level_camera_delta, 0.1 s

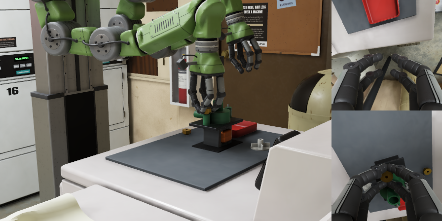R 104 255 1162, -1 100 0, -55 -1 84, 0, tips 19 -5 146, 18 6 146, -18 5 146, -18 -6 146. L 270 189 1471, 26 95 -16, -50 27 82, 16, tips 18 16 147, 18 -16 147, -18 -16 147, -18 16 147. Base. Camera 378, 0 22 98, 100 2 0

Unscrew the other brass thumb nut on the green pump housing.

R500499500499443500500t499509496i500486493m500485493r500515492 L500500500500500500501t500500500i500500500m500500500r500500500 B500500500
